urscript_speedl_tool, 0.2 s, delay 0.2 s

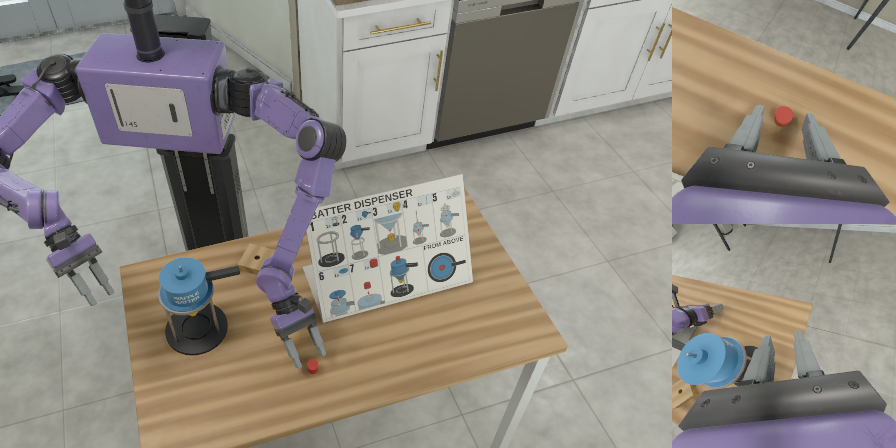R -494 1086 799, 50 68 -53, -72 -1 -69, 30. L -64 1336 801, 38 69 -62, -85 0 -52, 55. Base. Camera 2132, 0 74 68, 100 0 0

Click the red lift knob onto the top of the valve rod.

speedl(in_tool([0.000, 0.000, 0.000, 0.00, 0.00, 0.00]), a=5) # right
rq_move(175) # right
speedl(in_tool([0.001, 0.000, 0.003, 0.00, 0.00, 0.00]), a=5) # left
rq_move(106) # left
set_base([0.000, 0.000, 0.00])
